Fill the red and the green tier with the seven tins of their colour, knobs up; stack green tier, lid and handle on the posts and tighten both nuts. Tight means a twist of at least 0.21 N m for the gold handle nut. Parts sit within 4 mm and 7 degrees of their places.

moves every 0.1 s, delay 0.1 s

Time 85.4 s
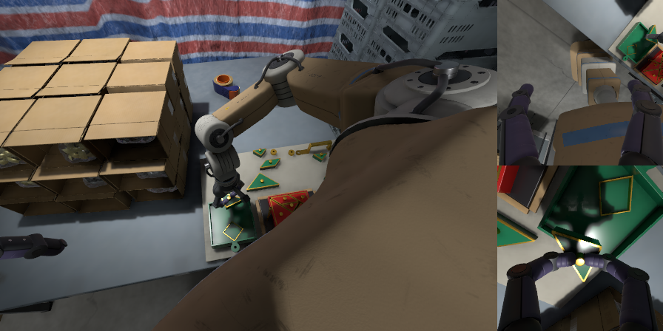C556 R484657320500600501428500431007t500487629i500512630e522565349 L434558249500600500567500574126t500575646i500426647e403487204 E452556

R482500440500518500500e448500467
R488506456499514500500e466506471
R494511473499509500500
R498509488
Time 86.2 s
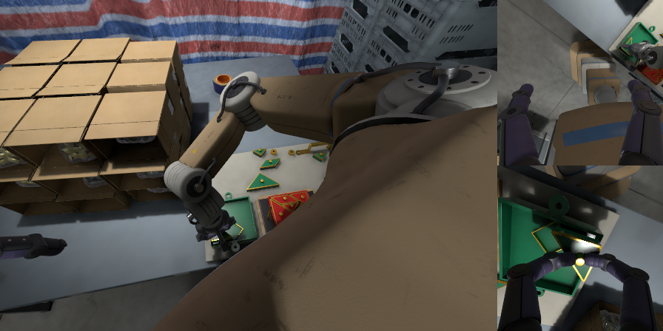C556 R476661294500600500411500454007t500487629i500512630e501568334 L434558249500600500567500574126t500575646i500426647e403487205 E452556

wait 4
R502500499
R502501499500501500500
R502503499
R501503499
R501503499501500500500
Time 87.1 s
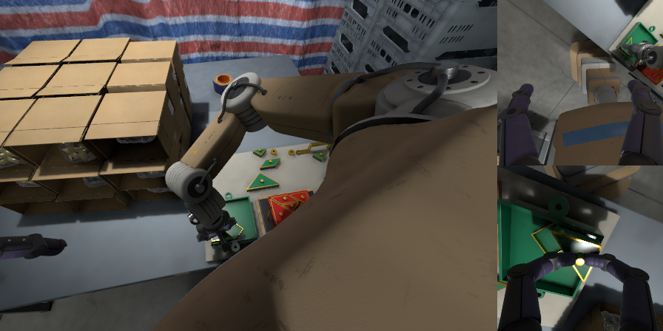C556 R477662294500600500411500454007t500487629i500512630e501569334 L434558249500600500567500574126t500575646i500426647e403487205 E452556

R501504500
R501504499
R500504498
R499504497
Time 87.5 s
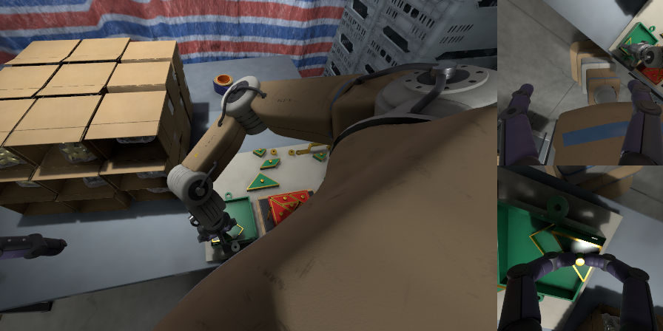C556 R477665294500600501411501454007t500487629i500512630e501570333 L434558249500600500567500574126t500575646i500426647e403487205 E452556

R500504498
R501504499
R501504499
R501504499
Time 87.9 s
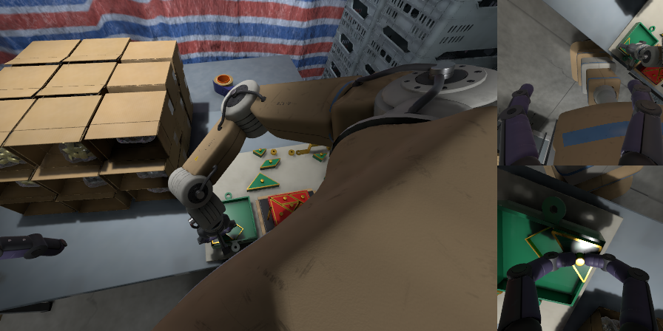C556 R477667293500600501411501454008t500487629i500512630e501571332 L434558249500600500567500574126t500575646i500426647e403487205 E452556

R501504499
R501503499
hold
R500499500
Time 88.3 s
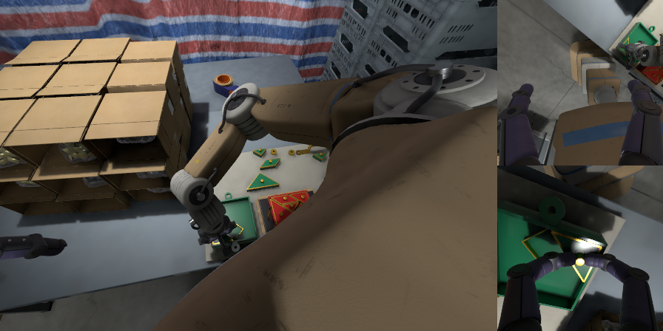C556 R477669293500600501411501454008t500487629i500512630e502573331 L434558249500600500567500574126t500575646i500426647e403487205 E452556

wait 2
Rt500503498i500495497
Rt500501500i500499500
Rt500498500i500502500
R501499499t500496500i500504500
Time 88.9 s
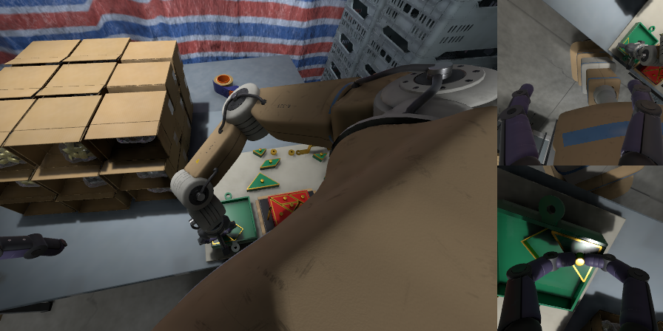C556 R476669293500600501411501454008t500487630i500512630e502573331 L434558249500600500567500574126t500575646i500426647e403487205 E452556

Rt500493501i500506500
Rt500494500i500506500
Rt500497500
Ri500502500
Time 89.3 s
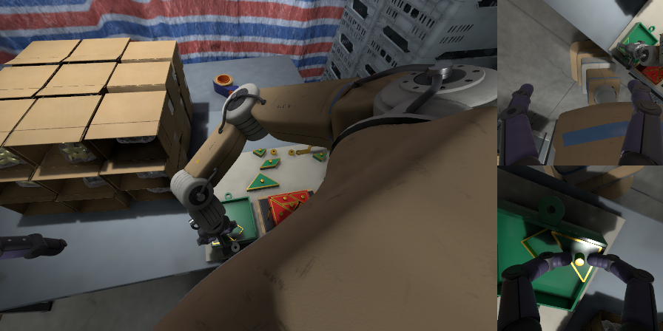C556 R476669293500600501411501455019t500481630i500517630e502573331 L434558249500600500567500574126t500575646i500426647e403487205 E452556

R502495501
R503485502
R508481510499499500500
R517486524499497500500
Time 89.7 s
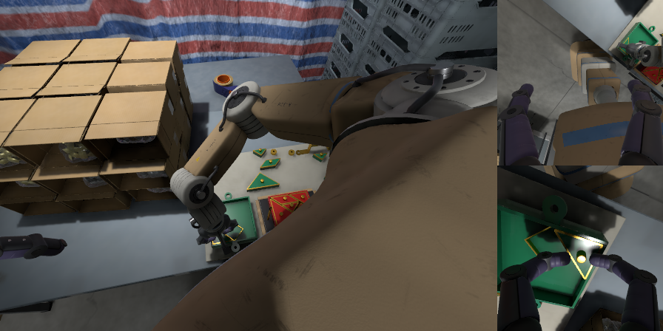C556 R477667293500600501411500454022t500480630i500519630e502571333 L434558249500600500567500574126t500575646i500426647e403487205 E452556

R526492536500496500500
R534496546500496500500e541485534
R537498551500495500500e548483533
R538499552500495500500e552483528
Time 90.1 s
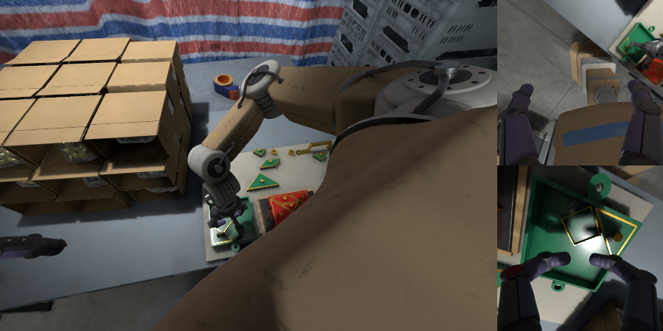C556 R486663307500600500413500450022t500480630i500519630e514566344 L434558249500600500567500574126t500575646i500426647e403487205 E452556

R538499552500495500500
R536499551500495500500
R535499548500495499500
R533501546501495499500
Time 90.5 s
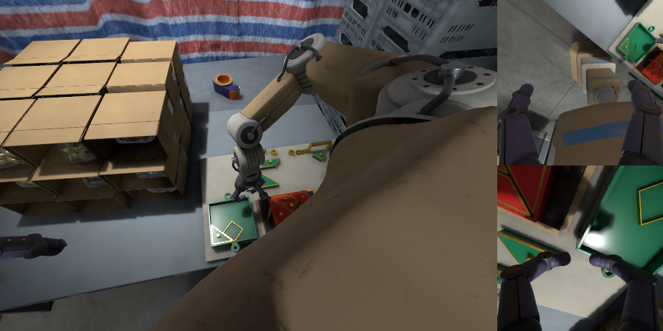C556 R502663329500600500417500444022t500480630i500519630e537559354 L434558249500600500567500574126t500575646i500426647e403487204 E452556

R528505538501496500500
R517512523
R508514510500499500500e501504499
R502507502e496501500
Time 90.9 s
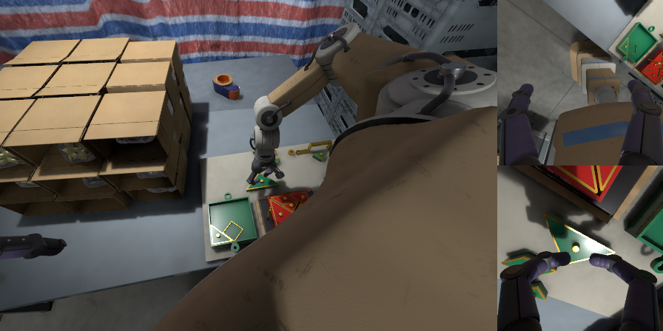C556 R513666345500600500420500440022t500480630i500519630e550556355 L434558249500600500567500574126t500575646i500426647e402487204 E452556

hold
hold
hold
hold
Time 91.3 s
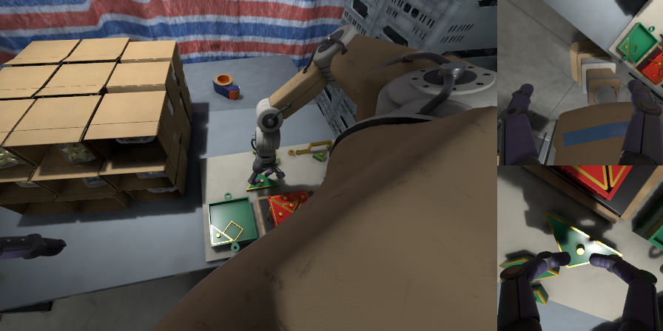C556 R514668346500600500421500439022t500480630i500519630e550557355 L434558249500600500567500574126t500575646i500426647e402487204 E452556

hold
R499498498
hold
hold
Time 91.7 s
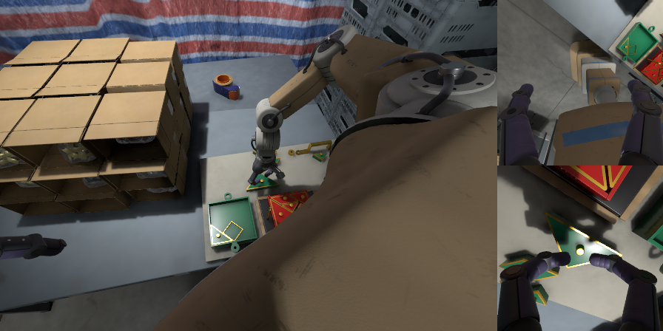C556 R514668346500600500421500439022t500480630i500519630e549557355 L434558249500600500567500574126t500575646i500426647e402487204 E452556

R500499498
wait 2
R500503499
R500509499
R500512499
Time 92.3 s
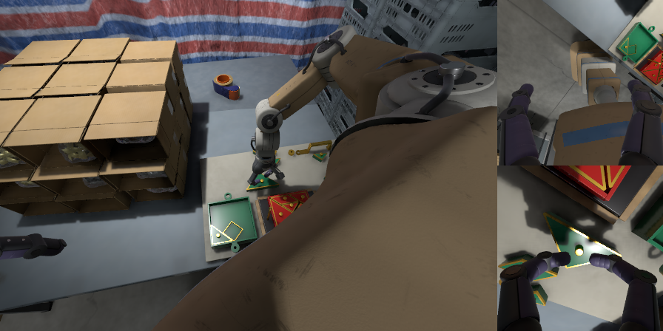C556 R514669346500600500421500439022t500480630i500519630e549557355 L434558249500600500567500574126t500575646i500426647e402487204 E452556

R500511499t500506500i500496500
R500506499
R501501498i500495500
Rt500503500i500495500
